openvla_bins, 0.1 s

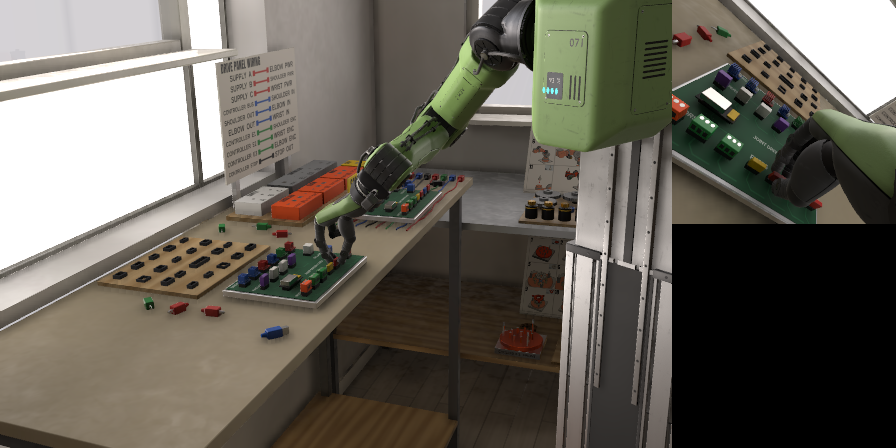R 0 64 1485, 3 91 42, -90 -16 40, 5, tips 14 36 124, 24 55 125, 7 56 125, -10 43 56. Base. Camera 545, -4 -95 -30

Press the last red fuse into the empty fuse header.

128 122 126 130 127 130 28 128 128 128 128 128 128 128 129 128 128 128 128 128 128 128
